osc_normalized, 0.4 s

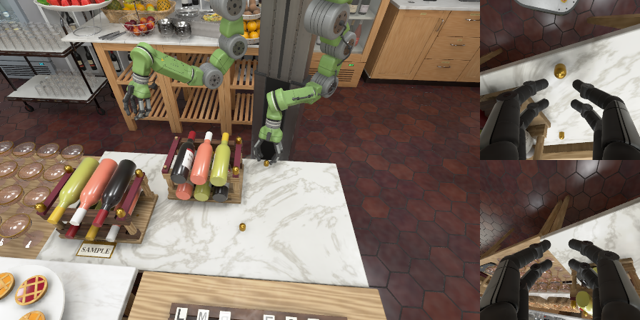R 494 -425 179, 35 -19 -92, 6 98 -18, 27, tips 18 -21 147, 18 21 147, -18 21 147, -18 -21 146. L 344 139 59, 29 4 -96, -14 99 0, 37, tips 18 27 147, 18 -26 147, -18 -26 147, -18 27 147. Base. Camera 1026 397 809, -60 -34 -73, -50 87 0

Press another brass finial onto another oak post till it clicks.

[0.000, 0.000, 0.000, 0.000, 0.000, 0.000, 0.58, 0.000, 0.000, 0.000, 0.000, 0.000, 0.000, 0.000, 0.000, 0.000, 0.000, 0.000, 0.000, -0.002, -0.003, -0.077, 0.000, 0.000, 0.000, 0.40, 0.000, 0.000, 0.000, 0.000, 0.000, 0.000, 0.000, 0.000, 0.000, 0.000, 0.000, 0.000, 0.000, 0.000, 0.000]
